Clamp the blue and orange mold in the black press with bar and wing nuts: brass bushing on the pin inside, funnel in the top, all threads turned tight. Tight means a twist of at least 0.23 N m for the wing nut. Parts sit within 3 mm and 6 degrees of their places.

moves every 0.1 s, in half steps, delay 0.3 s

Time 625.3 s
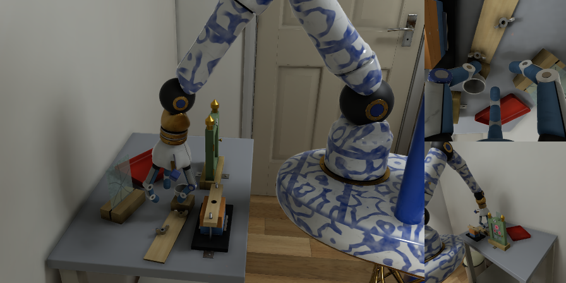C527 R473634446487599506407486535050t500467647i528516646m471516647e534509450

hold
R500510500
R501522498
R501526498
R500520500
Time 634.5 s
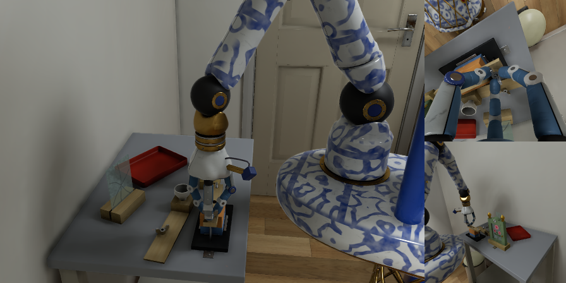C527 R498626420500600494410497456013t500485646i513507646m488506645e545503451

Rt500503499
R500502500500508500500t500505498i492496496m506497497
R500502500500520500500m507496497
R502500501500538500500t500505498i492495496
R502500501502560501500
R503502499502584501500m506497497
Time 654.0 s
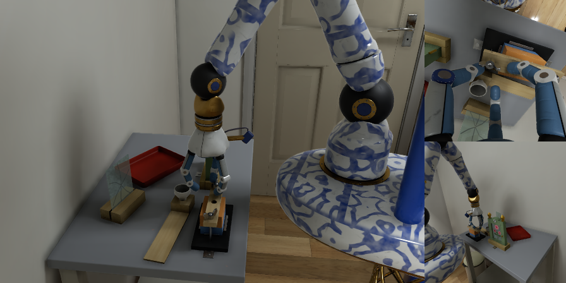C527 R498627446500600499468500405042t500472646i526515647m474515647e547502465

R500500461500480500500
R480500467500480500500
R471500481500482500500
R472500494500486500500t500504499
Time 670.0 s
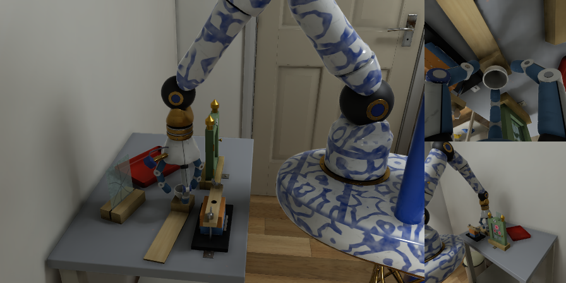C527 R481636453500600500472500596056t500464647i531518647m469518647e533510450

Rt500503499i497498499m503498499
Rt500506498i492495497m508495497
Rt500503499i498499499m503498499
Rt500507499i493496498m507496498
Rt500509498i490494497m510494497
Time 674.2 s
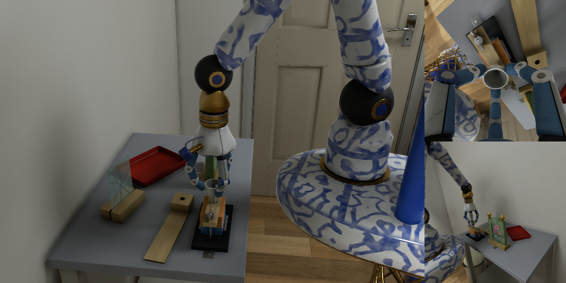C527 R500620434500600498460502592034t500475646i522512646m478513646e556499447

R502498501502498501500
Ri489494496
R502504501
R502506501
R500506500
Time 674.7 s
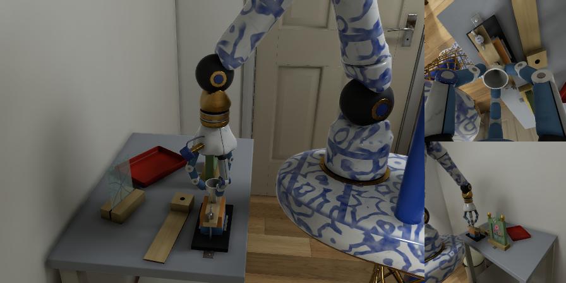C527 R501619434500600499460501591034t500475646i522512646m478513646e556498447

R500500500
hold
hold
hold
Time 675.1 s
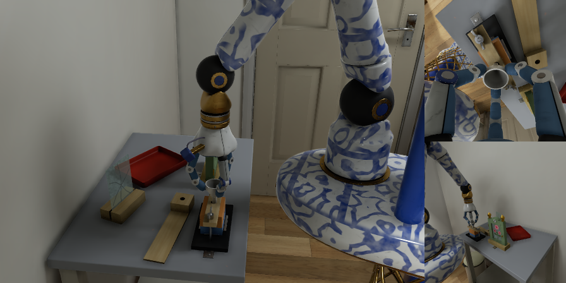C527 R501620434500600499460501591034t500476646i522513646m479513646e556498447

R500500500
hold
Ri488495495m510493496
R500496500
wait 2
R499500502499502502500
R499504502
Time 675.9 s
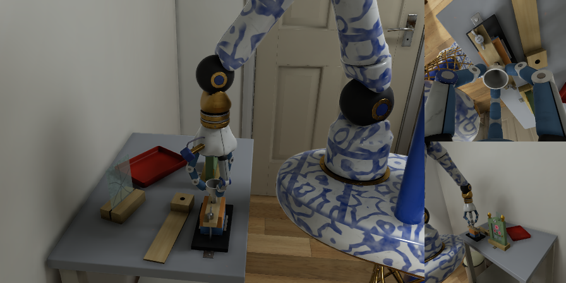C527 R501619434500600499460501591034t500476646i522513646m478513646e556498447

R500506500i490493496m512495495
R500506500
R500500500
hold
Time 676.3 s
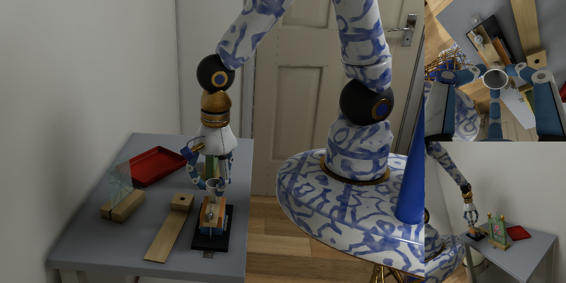C527 R501620434499600499460501592034t500476646i521514646m477513646e556498447

hold
hold
hold
hold
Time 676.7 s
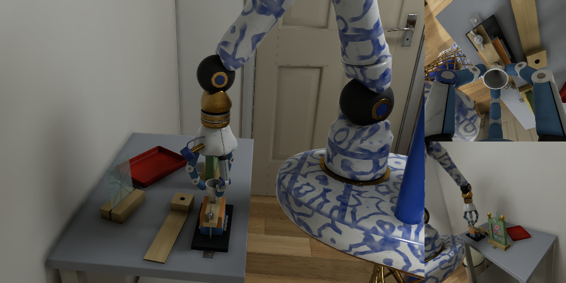C527 R501620434499600499460501592034t500476646i522513646m478513646e556498447

R503494499
R503488499
R501484498
R500484500
R500488500
hold
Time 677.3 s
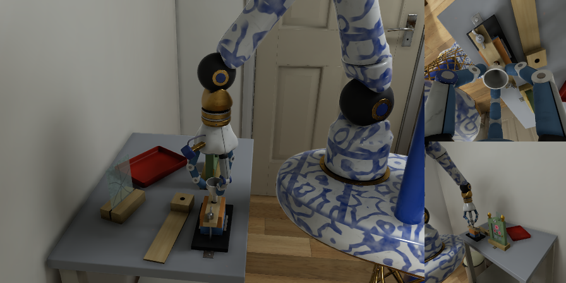C527 R501618434499600499460501592034t500475646i522513646m478513646e557498447

hold
hold
hold
hold
R499502502
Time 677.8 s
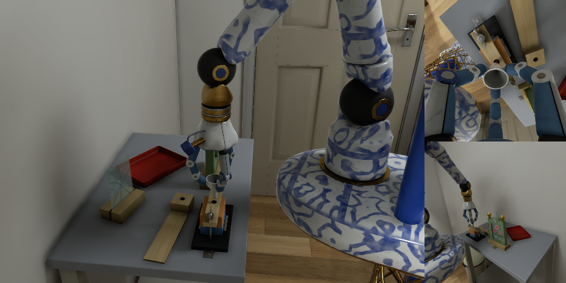C527 R501616434499600499460501592034t500475646i522513646m478513646e559497448

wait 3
R500502500
R497506501
R497510501498498499500
R498510499
R500510500
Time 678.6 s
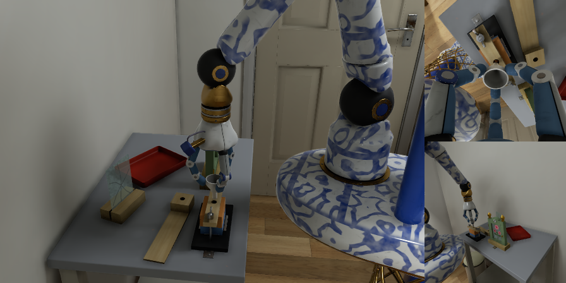C527 R501617434499600499460501592034t500475646i522513646m478513646e558497448

R500508500
R500508500
R500506500
R500506500
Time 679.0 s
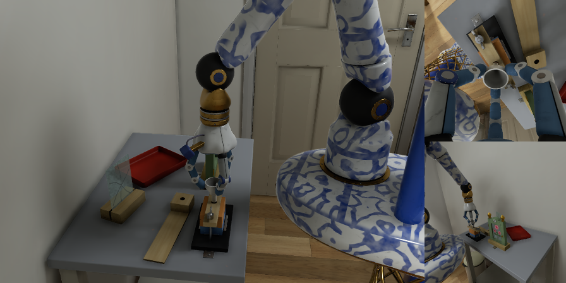C527 R500619434500600498460502591034t500475646i522513646m478513646e557498447

R499506502
R497508503
R497508503
R497506501
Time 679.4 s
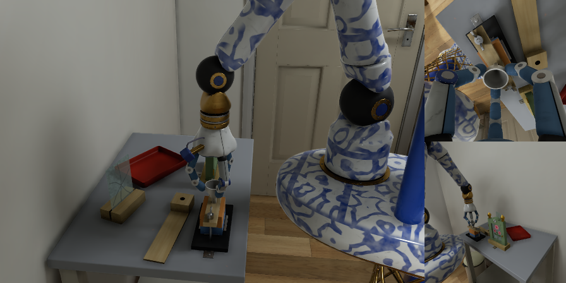C527 R500620434500600498460502591034t500475646i522513646m478513646e555499447

R500506500
R500506500i488495496
R500506500
R500500500
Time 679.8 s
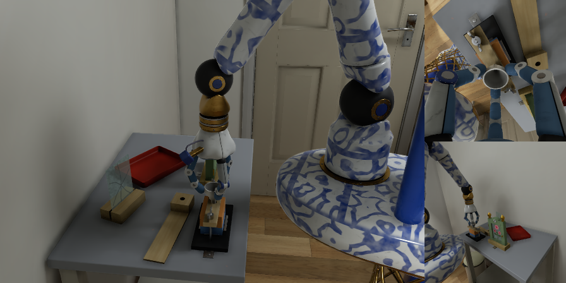C527 R500622434500600498460502591034t500475646i522513646m478513646e554499447

hold
hold
hold
hold
hold
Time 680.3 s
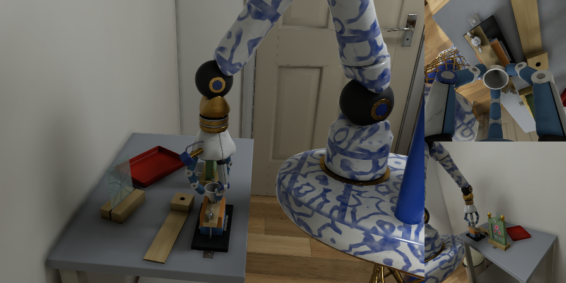C527 R500622434500600498460502591034t500476646i522514646m478513646e554499447

R500500500i489493495m511495496
R500498500
R500496500
R498496499501502503500
R498498499502502505500
R500504500
R500506500
R498506499
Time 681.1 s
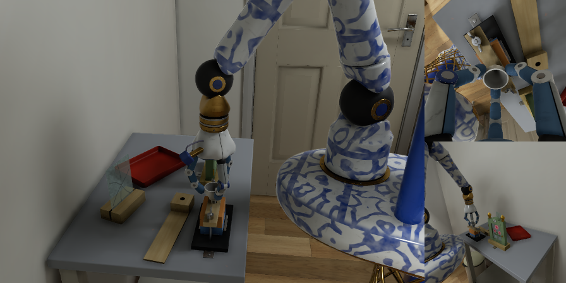C527 R500622434499600498460501592034t500476646i522513646m478513646e554499447

R500500500
hold
hold
hold
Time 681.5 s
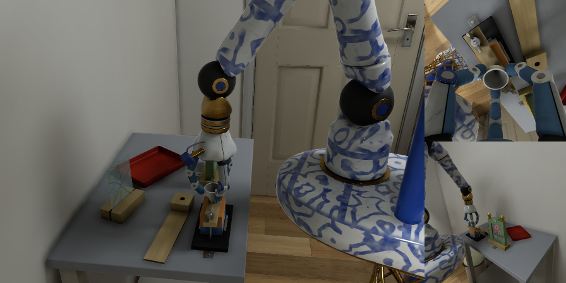C527 R500623434498600499460500592034t500476646i522513646m478513646e554499446

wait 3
R497498501
R497496501
hold
R498498499501500503500
R498502499500498504500
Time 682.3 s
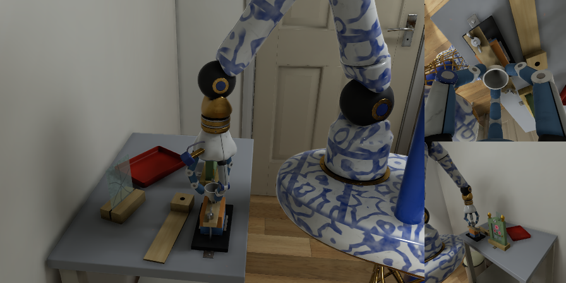C527 R500622434498600499460500592034t500476646i522513646m478513646e554499446

R500506500
R499498502500500500500
hold
hold
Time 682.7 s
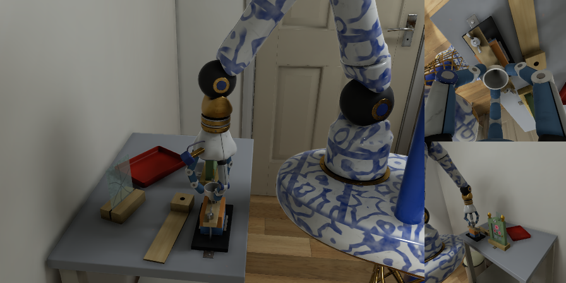C527 R500622434497600499460499592034t500476646i522513646m478513646e555499446

R498500499
hold
hold
Rt500504499i494497498m506498498
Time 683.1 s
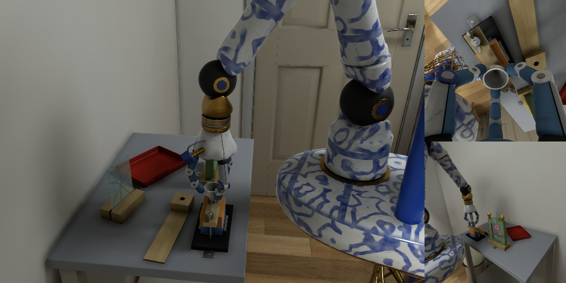C527 R500622434497600499460499592034t500476646i522513646m478513646e555499446

R497500501499500502500t500499500i499500500m501500500
Ri501500500m499500500
Rt500499500i502501500m499501500
R500500500t500498500m499501500
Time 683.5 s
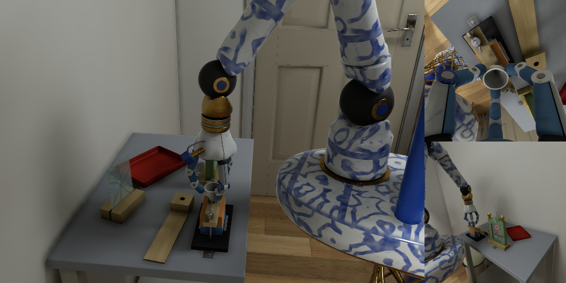C527 R500622434497600499460499592035t500475646i522513647m477514646e555499446

Rt500498500i503502500m498502500
Rt500494500i504502500m496503500
Ri504502500m497502500
Rt500497500
